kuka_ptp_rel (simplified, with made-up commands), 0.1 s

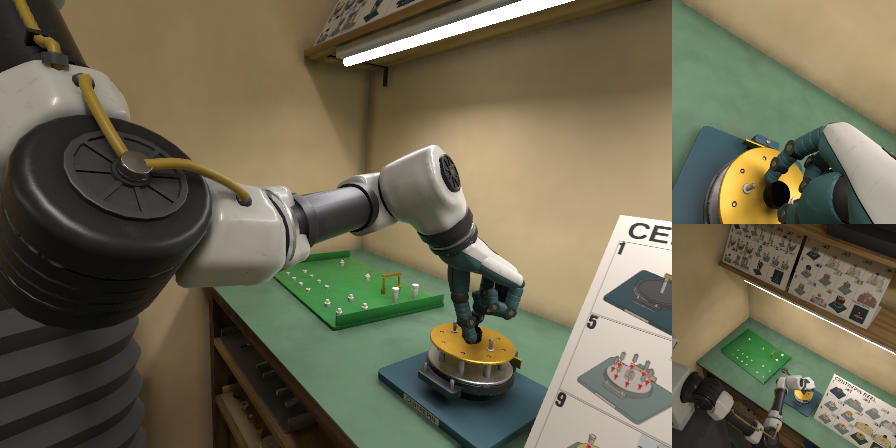R joints -6 44 101 19 -63 43, 425 -490 97, 0 0 -100, 86 -50 0, 1, tips 2 35 124, 28 58 125, 7 45 70, -10 42 62, -21 41 55. Torso joints 426. Base. Camera -58 -657 323, 74 64 -19, 66 -75 4

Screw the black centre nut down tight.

GRIP(0.0)
SET_thumb({thumb_x 1.0, thumb_y -1.0, thumb_z 0.5})
